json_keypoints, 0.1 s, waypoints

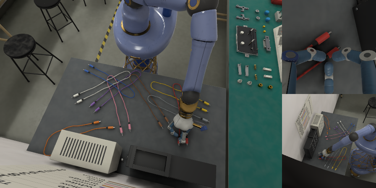R 573 340 11, 54 10 -84, 56 -78 27, 15, tips 0 -15 133, 13 8 133, -13 8 133. Base. Camera 727 165 809, -39 -7 -92, -22 98 2
{"arm": {"points": [508.4, 328.7, 111.3, 563.4, 353.9, 6.2, 583.1, 326.6, 15.8], "thumb": [0.0, -15.5, 132.9], "index": [13.5, 7.7, 132.6], "middle": [-13.5, 7.6, 132.6]}, "base": [0.0, 0.0, 0.000]}

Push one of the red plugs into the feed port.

{"arm": {"points": [508.8, 329.7, 106.0, 563.8, 355.0, 0.9, 583.6, 327.6, 10.5], "thumb": [0.0, -15.4, 132.9], "index": [13.7, 7.9, 132.7], "middle": [-13.6, 7.8, 132.7]}, "base": [0.1, -0.3, -0.001]}
